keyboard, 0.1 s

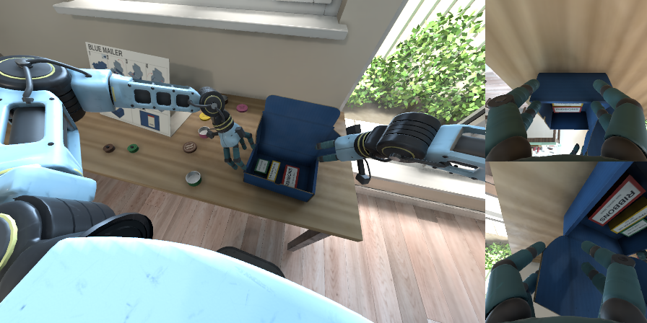R 271 398 314, -9 84 53, -99 0 -17, 51, tips 19 -37 129, 19 30 131, -19 32 130, -19 -30 131. L 5 461 343, 41 90 -15, 35 0 94, 77, tips 19 47 131, 19 -47 131, -19 -48 131, -19 48 130. Base. Head 20 55. Camera 535, 0 82 57, 100 0 0

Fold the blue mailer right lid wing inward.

R> a2 f5 s3 i3 q1 j1 x1 thumb 0 4 1
